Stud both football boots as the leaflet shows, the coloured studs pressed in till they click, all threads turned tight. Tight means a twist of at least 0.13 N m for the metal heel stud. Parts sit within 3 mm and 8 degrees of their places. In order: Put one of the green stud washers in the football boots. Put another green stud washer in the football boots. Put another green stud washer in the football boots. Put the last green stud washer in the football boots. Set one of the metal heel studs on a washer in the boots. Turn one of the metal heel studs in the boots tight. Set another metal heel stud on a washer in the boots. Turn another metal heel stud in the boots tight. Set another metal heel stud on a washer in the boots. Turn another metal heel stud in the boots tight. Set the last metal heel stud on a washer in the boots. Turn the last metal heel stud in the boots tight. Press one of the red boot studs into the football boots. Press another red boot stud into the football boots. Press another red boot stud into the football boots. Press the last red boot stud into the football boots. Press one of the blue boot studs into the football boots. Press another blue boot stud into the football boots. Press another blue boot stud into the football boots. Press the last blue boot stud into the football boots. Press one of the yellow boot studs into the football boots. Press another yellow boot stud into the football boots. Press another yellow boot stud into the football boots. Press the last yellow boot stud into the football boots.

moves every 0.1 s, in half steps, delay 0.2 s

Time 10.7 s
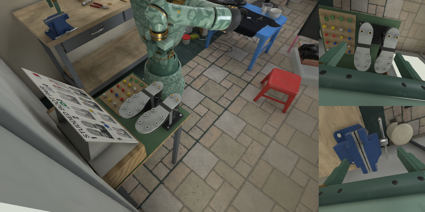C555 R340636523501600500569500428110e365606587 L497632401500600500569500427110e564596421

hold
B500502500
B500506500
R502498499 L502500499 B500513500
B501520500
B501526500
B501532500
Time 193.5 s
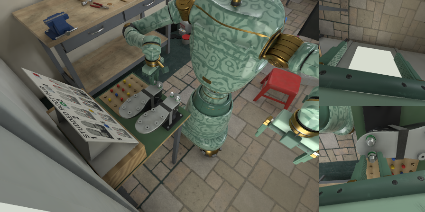C555 R490672408501600500444501417026e458639470 L586632304500600500569500428110e654596324

hold
hold
R501500502500508500500
R501500502500546500500
R501500502500586500500
R501500502500604500500
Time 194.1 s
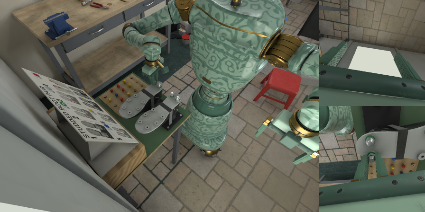C555 R490672408501600500442501419017e458639469 L586632304500600500569500428110e654596324

R501500502500608500500
R501500502500610500500
R501500502502608499500e493472500
R501500502502608499500
R501500502502608499500
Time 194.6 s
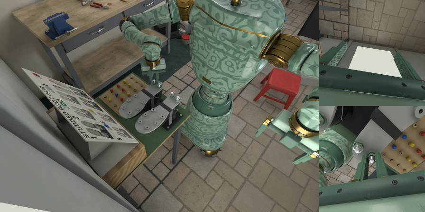C555 R490672408501600500400501496017e455630471 L586632304500600500569500428110e654596324

R501500502500608500500
R501500502500606500500
R503500500502606499500
R503500500502610499500e496478501
R503500500500608500500
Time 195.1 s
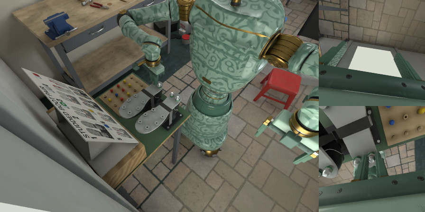C555 R490672408501600500443500582017e453622471 L586632304500600500569500428110e654596324

R503500500500606500500
R503500500500608500500
R503500500500610500500
R503500500499608498500
R503500500499606498500
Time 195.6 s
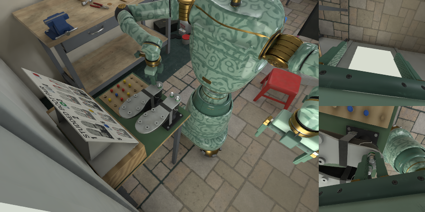C555 R490672408500600500539500592017e453615471 L586632304500600500569500428110e653596324

R503500500499608498500
R503500500500608500500
R503500500500608500500
R502500499499608498500
R500500500499608498500
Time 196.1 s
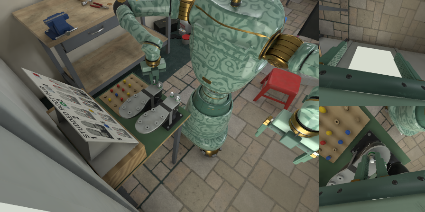C555 R490672408500600500599500516017e453608470 L586632304500600500569500428110e654596324

R500500500499608498500
R500500500500608500500e502480499
R500500500500600500500
R500500500500564500500
hold
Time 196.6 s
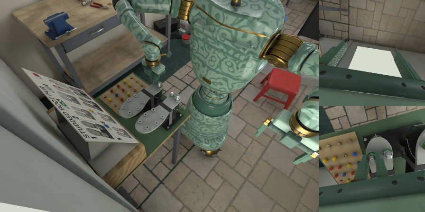C555 R490672408500600500566500425017e454601469 L586632304500600500569500428110e654596324

hold
hold
R500500500500500500510
R500500500500500500509
hold
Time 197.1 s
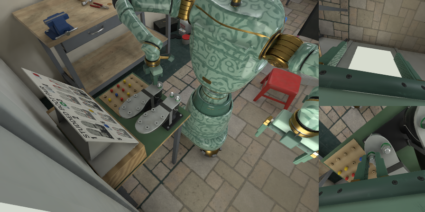C555 R490672408500600501543500410017e454600469 L586632304500600500569500428110e654596324

R501498502
R501498502500476500500
R501498502500434500500
R501498502500404500500
R500498500500392500500
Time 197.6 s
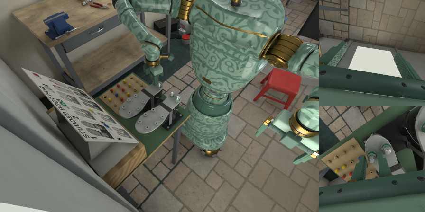C555 R490672408500600501555500416026e454600469 L586632304500600500569500428110e654596324

R500498500500392500500
R500498500500392500500
R501498502500392500500
R501498502500392500500
R501498502500394500500e500530500
